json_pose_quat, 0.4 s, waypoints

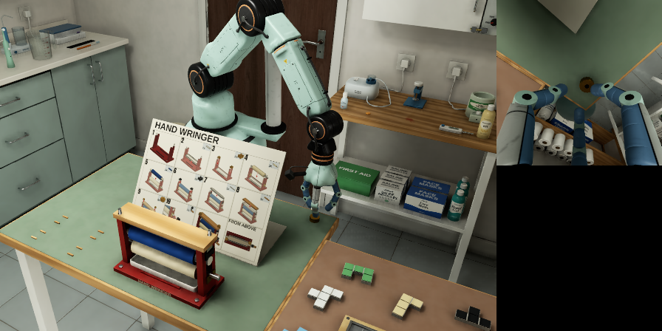R 185 488 55, 3 3 -100, -99 -15 -3, 41, tips 0 -29 147, 25 14 146, -25 15 146. Base. Camera 1246 833 816, -76 -41 -50, -48 88 1
{"arm": {"position": [0.185, 0.488, 0.055], "rotation": [0.020, -0.760, 0.650, -0.001], "gripper": 0.041, "thumb": [0.000, -0.029, 0.147], "index": [0.025, 0.014, 0.146], "middle": [-0.025, 0.015, 0.146]}, "base": [0.000, 0.000, 0.000]}

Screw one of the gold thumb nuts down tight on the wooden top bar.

{"arm": {"position": [0.177, 0.479, 0.047], "rotation": [0.003, -0.748, 0.664, 0.000], "gripper": 0.042, "thumb": [0.000, -0.029, 0.146], "middle": [-0.025, 0.015, 0.147]}, "base": [-0.001, 0.000, 0.000]}
